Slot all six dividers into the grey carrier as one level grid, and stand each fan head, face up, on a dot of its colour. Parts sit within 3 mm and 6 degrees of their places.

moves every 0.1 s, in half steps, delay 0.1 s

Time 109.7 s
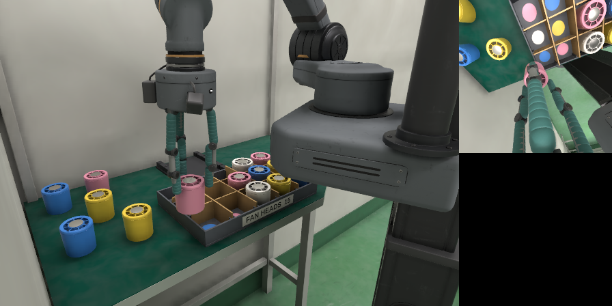C521 R481566385497600497554504584056e517453412

R579500566
R563500550
R543500534
R520500516
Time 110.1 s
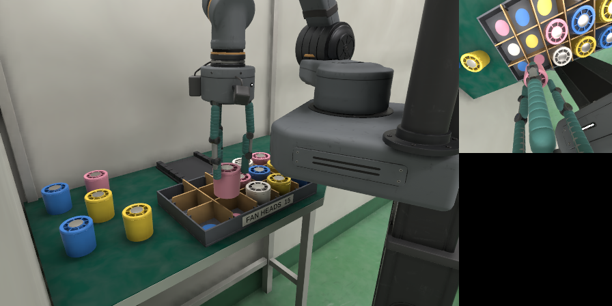C521 R496566397497600497554504584056e529446420

hold
hold
hold
R500512500502500499500
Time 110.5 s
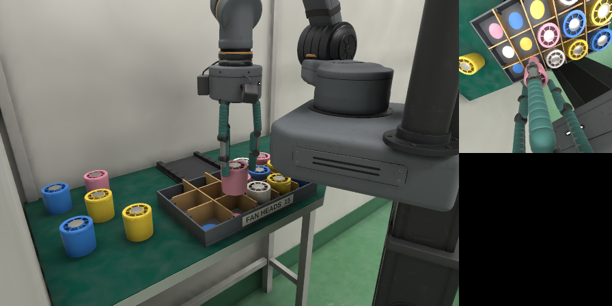C521 R500566400498600498555503584056e531445421

R502528499504500499500
R502542499
R500550500
R501554502
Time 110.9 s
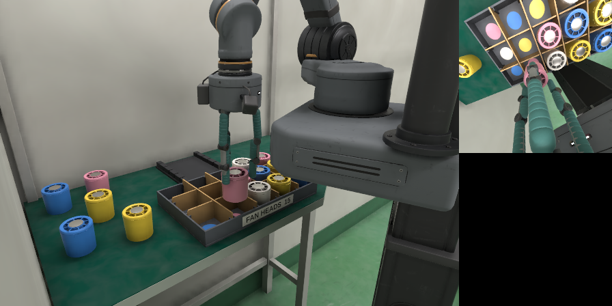C521 R500572400499600500554501584056e526448417

R500552500
R500542500
R500530500
R500516500
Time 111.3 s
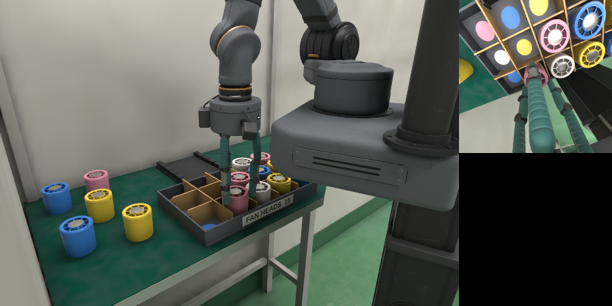C521 R500583400499600500554501584056e519455412

R500504500
hold
hold
R502502499500500500510
R502502499500500500508
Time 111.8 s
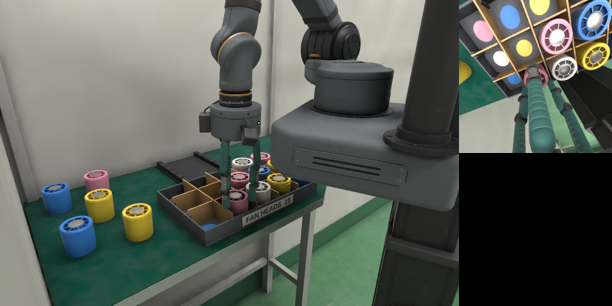C521 R500585400498600500555501584056e519456411

hold
hold
R498488501
R498470501
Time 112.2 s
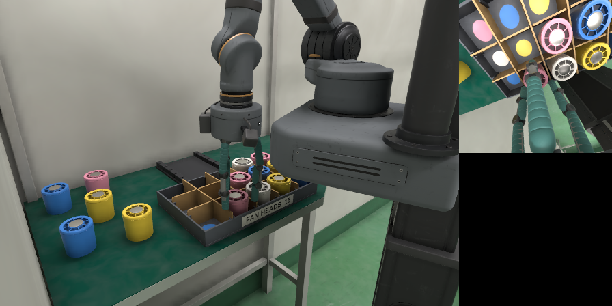C521 R500585400498600500555501584066e519456411

R495458497
R486458496
R461468492500500500508
R432480485
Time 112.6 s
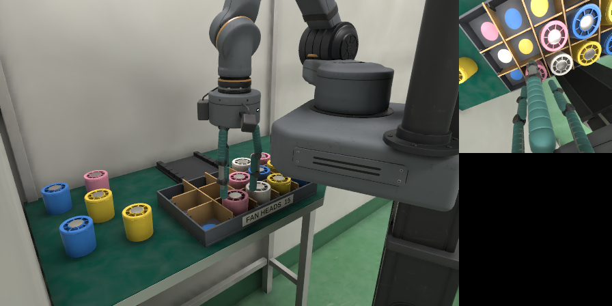C521 R499577400498600500555501584064e522451415

R406492479501500497500
R395498476
R390500476
R391500478
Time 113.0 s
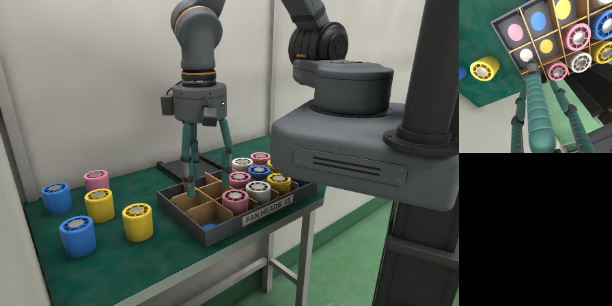C521 R481574396500600500555500584072e511454414

R395504476
R396508478500500500500
R411512481
R439516487
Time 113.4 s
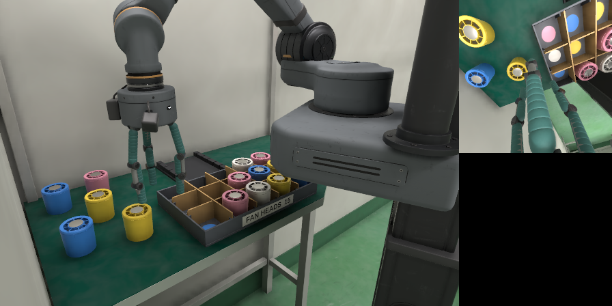C521 R458575391501600500555499584072e495461410

R468514494
R489506498
hold
hold
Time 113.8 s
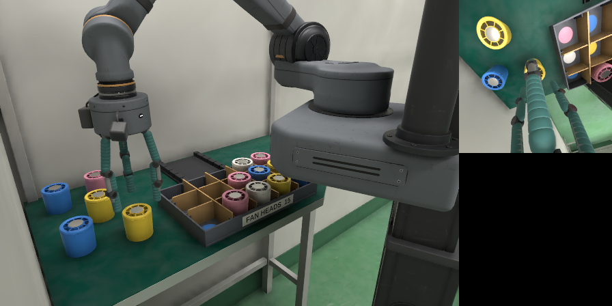C521 R449578389501600500555499584072e488465408

hold
R500516500
R500532500
R500538500
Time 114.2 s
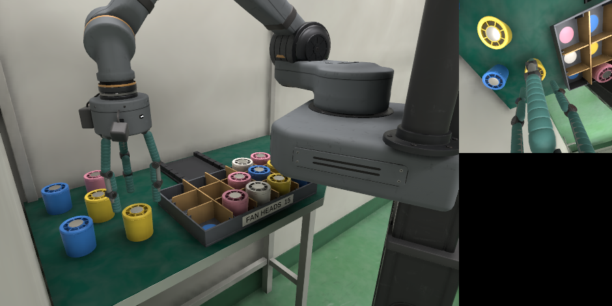C521 R449579389500600500555500584072e488466408

R500532500500500500479
R502520499
R500508500
R500502500
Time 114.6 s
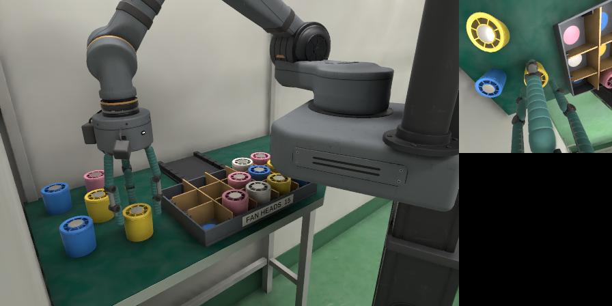C521 R449585389501600500555499584065e486469407

hold
hold
R500498500501500502493
R500482500501500502504
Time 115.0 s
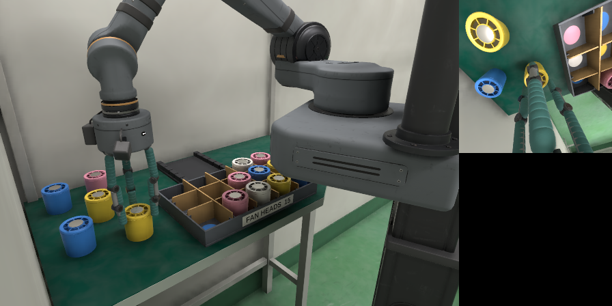C521 R449586389500600500555500584056e486470407

R502462499
R508442504
R516434509e538464519
R532440521
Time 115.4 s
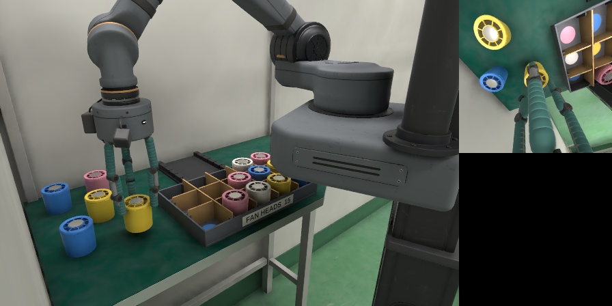C521 R450578389499600500555500584056e489465408

R551452531499500498500
R569466542
R584478550
R592490553499500498500
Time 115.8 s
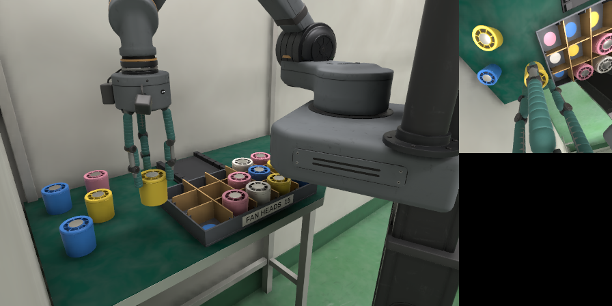C521 R460568396499600500554501584056e501456415

R593498555
R588500555499500498500
R582500550
R566502539
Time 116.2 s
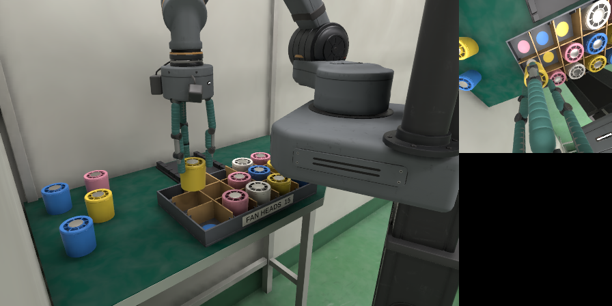C521 R480566407499600499554501584056e517449423

R545502527
R522502514
R503500503500500500500
R500500500
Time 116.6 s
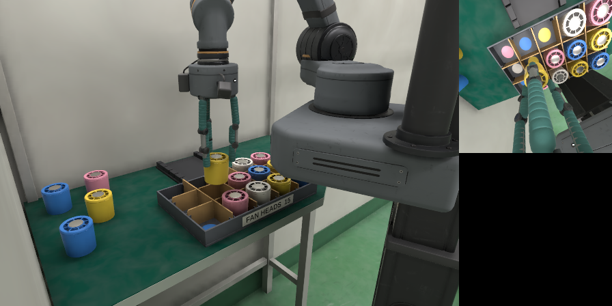C521 R490567413499600499554501584056e525447426

hold
R500504500
R498520501502500499500
R498540501504500499500
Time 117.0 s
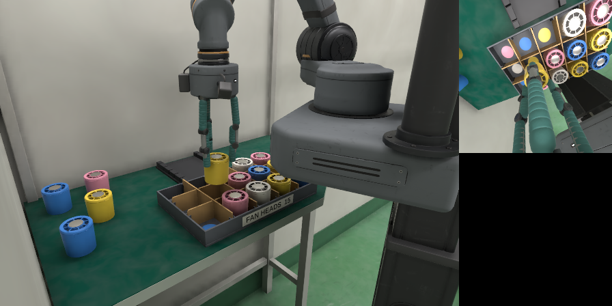C521 R490567413499600499554501584056e524447426

R498558501
R500566500
R500560500500500500500
R500544500
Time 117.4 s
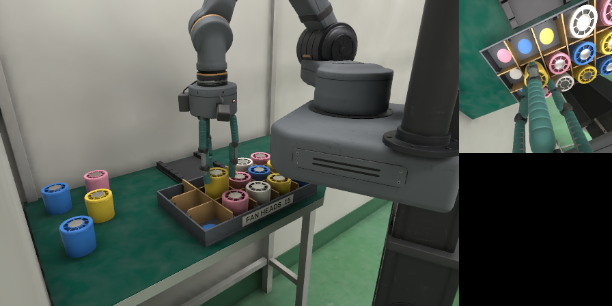C521 R490579413500600501554499584056e516453422

R500524500
hold
hold
R500502500500500500510
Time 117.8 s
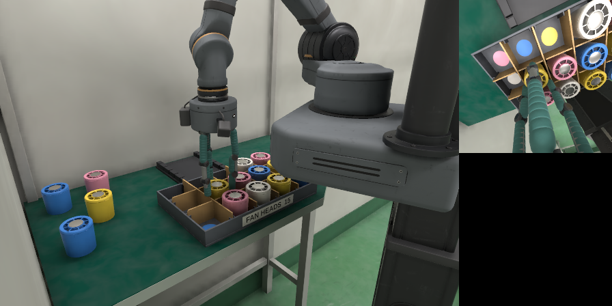C521 R490585413500600501554499584056e511457421

R500502500500500500508
hold
hold
R500496500
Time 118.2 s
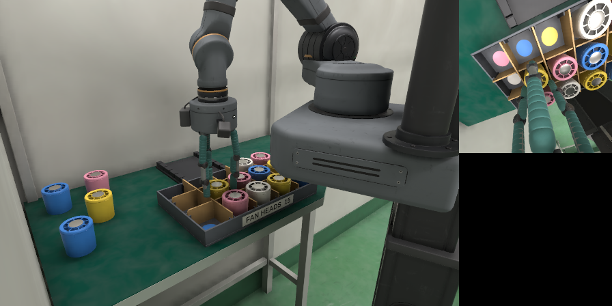C521 R490585413500600501554499584064e511457421

R500482500
R500466500
R496458499
R485460499500500500508
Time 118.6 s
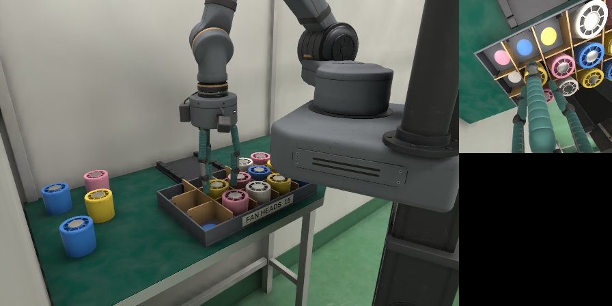C521 R490581413500600501554499584064e514454422

R456472496
R430486492
R410494490
R401498489
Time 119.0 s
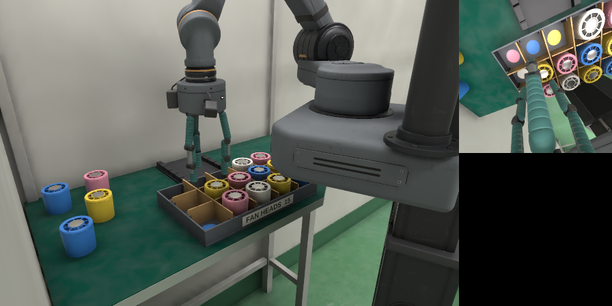C521 R481575413500600501554500584072e513453423

R399500490e441530493
R399500490e438534491
R398500490e438532491
R398502490499500503500
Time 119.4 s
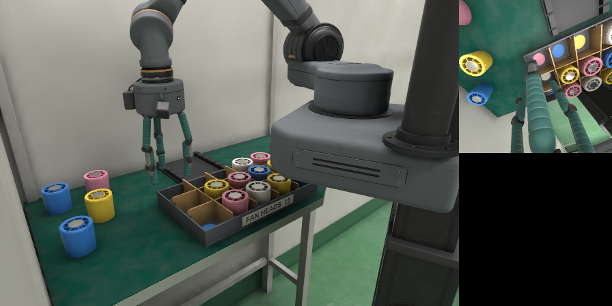C521 R460574411501600501554499584072e499459422

R398504490
R399502490
R404506490
R410510490
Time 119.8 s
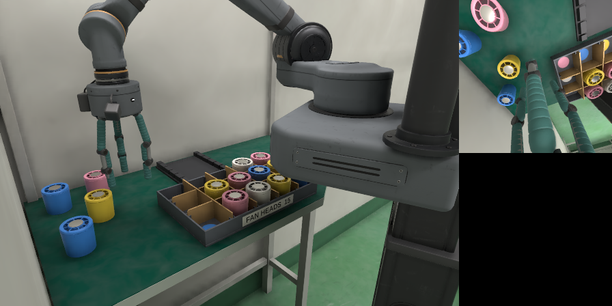C521 R438574409501600500554500584072e484466419

R434516493
R461518496
R483512499
hold
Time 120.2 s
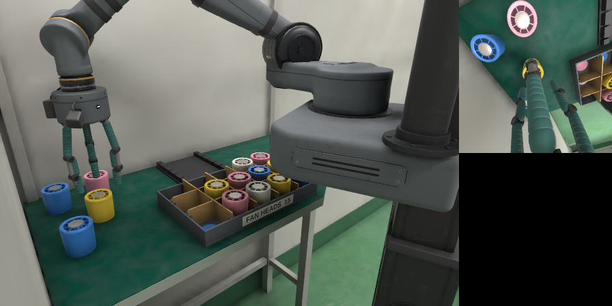C521 R424578407501600500554499584072e473474417

hold
hold
R500506500
R501516497
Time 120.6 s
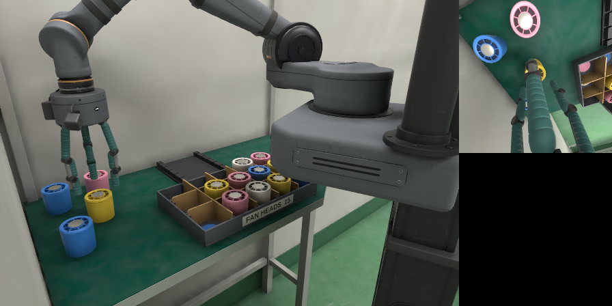C521 R423578407500600500554500584072e472474417

R501522497
R501522497
R500524500
R500524500500500500479
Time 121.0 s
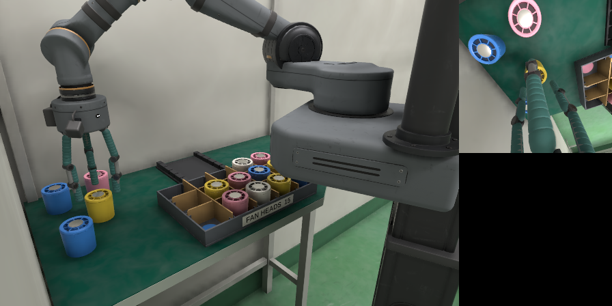C521 R423582407500600500554500584072e471476416

R500516500
R500506500
hold
R500500500
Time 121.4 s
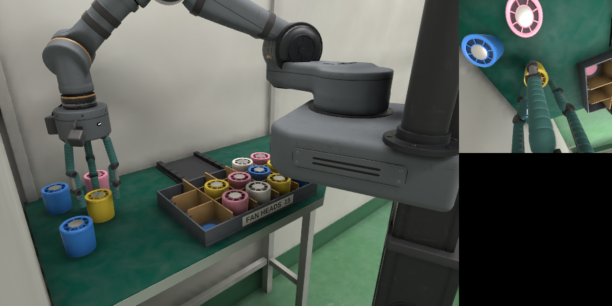C521 R423585407500600500554500584065e470478416

hold
R500498500
R500480500500500500493
R500458500500500500504
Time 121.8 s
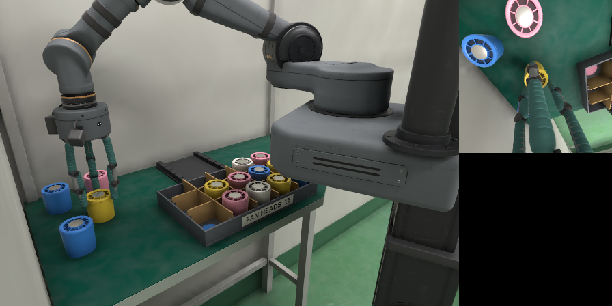C521 R423585407500600500554500584056e470478416

R509440503
R522434509
R542442519
R565456529
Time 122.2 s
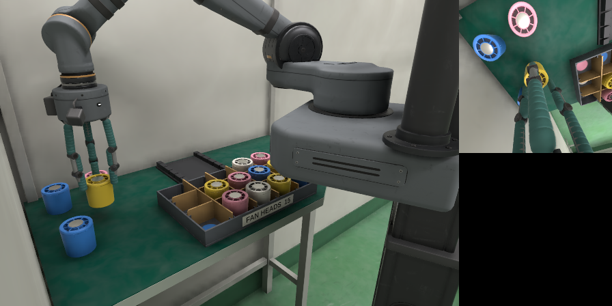C521 R425574407499600500554500584056e475471417

R585470539
R599482543497500499500
R604492545
R606498546e579468534
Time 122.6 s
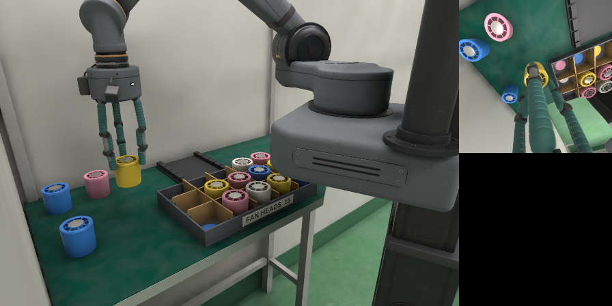C521 R439567414499600500554500584056e490460424

R605500547e579474533
R605500547
R604500545
R604500545
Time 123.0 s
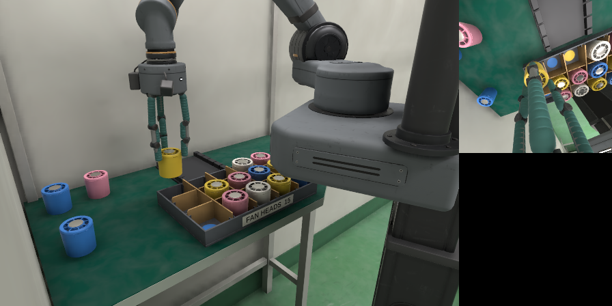C521 R465567425499600499554501584056e508453431

R601500544
R594500542
R574500532
R550500523
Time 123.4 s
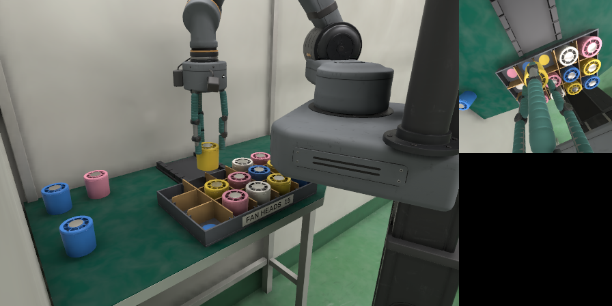C521 R486567434499600499554501584056e524448436

R525500511
R508500504500500500500
hold
hold
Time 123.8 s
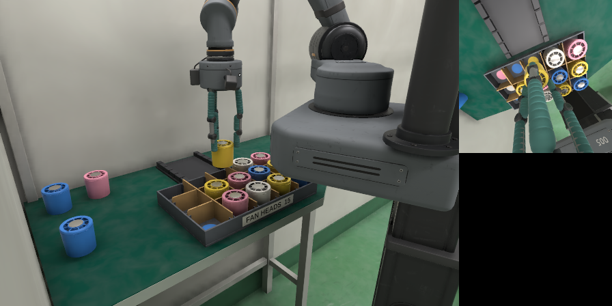C521 R493567437499600499554501584056e529446437

R498520501502500499500
R498542501504500499500
R498558501
R500564500
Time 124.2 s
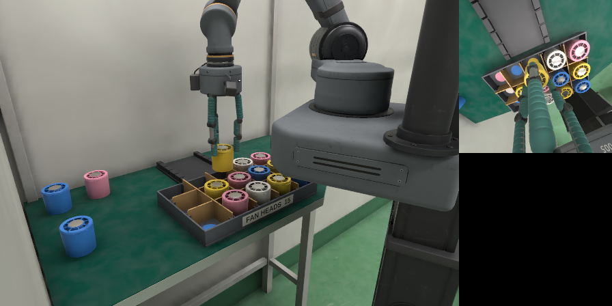C521 R493571437500600501554500584056e525448437

R502558499
R500544500
R500524500
hold
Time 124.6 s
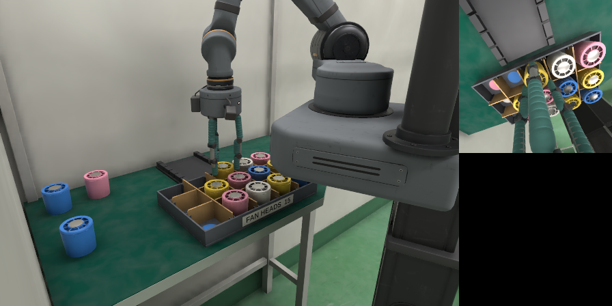C521 R493584437500600501554499584056e516456437

hold
R500502500500500500510
R500502500500500500508
hold
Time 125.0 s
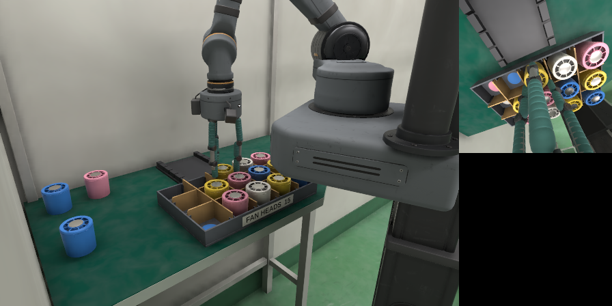C521 R493585437500600501554499584057e515456437

hold
R500496500
R500480500
R500460500
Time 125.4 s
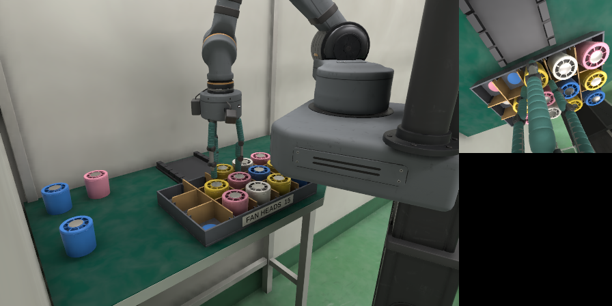C521 R493585437500600501554500584064e515456437

R501446502
R506444506500502500508
R523458524
R543478547e554488522
